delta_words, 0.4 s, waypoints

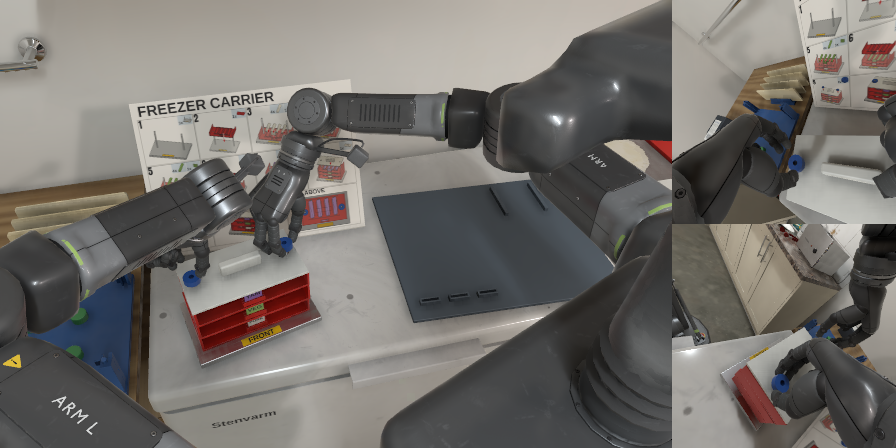R -86 639 620, 0 100 0, -63 0 -78, 19, tips 15 29 124, 24 63 126, 5 64 125, -10 43 56, -22 42 51. L -230 615 549, 0 100 0, 88 0 -48, 32, tips 15 -23 125, 23 -70 126, 6 -70 126, -10 -40 66, -22 -39 60. Base. Camera 782, 0 69 72, 100 0 0

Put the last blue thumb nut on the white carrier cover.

R down 3 close 15t501515496i499491497m500494498r500500500l500500500 L right 0 close 1t500500500i500500500m500501500r500500499l500500500 B500500500
